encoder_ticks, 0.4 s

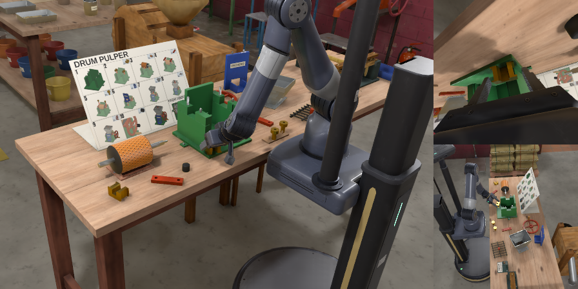R joints -72 41 116 -70 50 -31, 311 258 42, 69 -21 -70, 29 96 -1, 70. Torso joints 531. Base. Camera -574 1117 775, 61 -60 -51, -68 -74 6
1227,2519,3368,1249,2611,1699,70,531,0,0,2048

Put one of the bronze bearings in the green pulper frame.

1227,2519,3367,1250,2612,1698,30,531,0,0,2048
